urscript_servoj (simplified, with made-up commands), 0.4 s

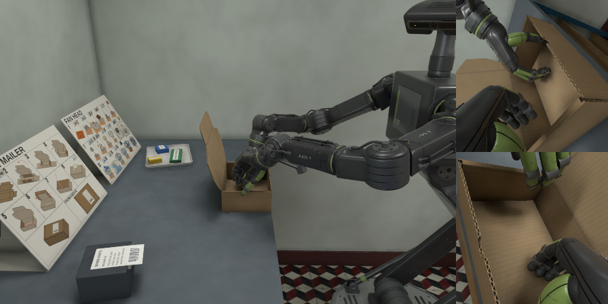R joints 56 20 -51 72 57 -71 -2, 580 -74 21, -14 -1 -99, 75 65 -12, 49, tips 15 14 124, 21 80 125, 4 78 125, -13 80 122, -28 82 109. L joints 80 37 -89 84 85 -36 -50, 614 94 88, 54 4 -84, -9 100 -1, 50, tips 15 -14 124, 21 -79 125, 4 -79 125, -12 -80 121, -27 -82 109. Torso joints 383. Base. Camera 610 1115 605, 5 -93 -36, -100 -4 -2
right: servoj([0.9770, 0.3505, -0.8928, 1.2617, 0.9983, -1.2408, -0.0383])
right: rq_move(124)
right: set_thumb([0.015, 0.014, 0.124])
right: set_index([0.021, 0.080, 0.125])
right: set_middle([0.004, 0.078, 0.125])
right: set_ring([-0.013, 0.080, 0.122])
right: set_little([-0.028, 0.082, 0.109])
left: servoj([1.3886, 0.6393, -1.5495, 1.4668, 1.4753, -0.6328, -0.8646])
left: rq_move(121)
left: set_thumb([0.015, -0.014, 0.124])
left: set_index([0.021, -0.079, 0.125])
left: set_middle([0.004, -0.079, 0.125])
left: set_ring([-0.012, -0.080, 0.121])
left: set_little([-0.027, -0.082, 0.109])
set_torso([0.383])
set_base([0.000, 0.000, 0.0000])

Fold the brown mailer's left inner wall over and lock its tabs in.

right: servoj([1.0558, 0.3835, -0.8582, 1.3710, 1.0466, -1.4414, 0.0890])
right: rq_move(112)
right: set_thumb([0.015, 0.015, 0.124])
right: set_middle([0.004, 0.083, 0.126])
right: set_ring([-0.013, 0.081, 0.122])
right: set_little([-0.027, 0.081, 0.109])
left: servoj([1.4747, 0.5864, -1.5652, 1.4535, 1.4790, -0.8066, -0.5634])
left: rq_move(123)
left: set_index([0.021, -0.079, 0.126])
